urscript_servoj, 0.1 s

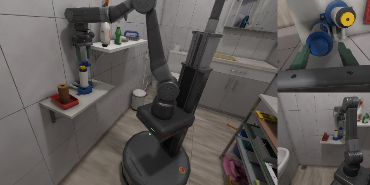R joints 43 32 65 0 83 20, 408 -415 198, 0 1 -100, 90 44 1, 60. Torso joints 305. Base. Camera 593 442 443, -52 -70 -49, -83 55 11
servoj([0.7556, 0.5579, 1.1349, 0.0078, 1.4495, 0.3569])
rq_move(117)
set_torso([0.305])
set_base([0.000, 0.000, 0.0000])

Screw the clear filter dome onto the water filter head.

servoj([0.7776, 0.5719, 1.1226, 0.0008, 1.4444, 0.2224])
